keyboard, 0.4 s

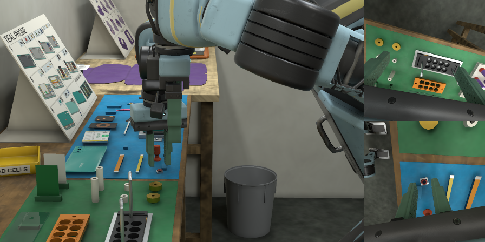R -50 448 1177, 0 100 0, -97 0 -24, 24. L -13 295 943, -1 100 1, 0 1 -100, 110. Base. Camera 477, 0 29 96, 100 0 0

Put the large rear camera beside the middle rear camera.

R> d1 f1 s3
